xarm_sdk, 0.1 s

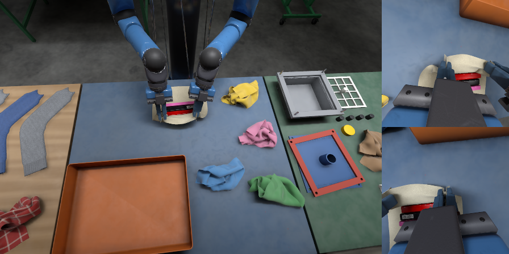R 424 -73 65, 51 7 -86, 19 -98 4, 10. L 405 66 65, 52 -16 -84, -3 -98 17, 2. Base. Camera 738 10 704, -39 5 -92, 0 100 6
right.set_servo_cartesian([423.9, -73.1, 64.8, 177.3, -30.8, 12.6])
right.set_gripper_position(91)
left.set_servo_cartesian([405.4, 66.1, 64.8, 168.5, -31.2, 4.1])
left.set_gripper_position(20)
base.move(0.0, 0.0, 0.0)

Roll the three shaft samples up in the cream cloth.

right.set_servo_cartesian([446.8, -69.5, 59.0, 178.1, -21.6, 12.2])
right.set_gripper_position(50)
left.set_servo_cartesian([427.5, 69.3, 59.1, 168.1, -22.8, 4.0])
left.set_gripper_position(0)
base.move(0.2, 0.0, 0.0)
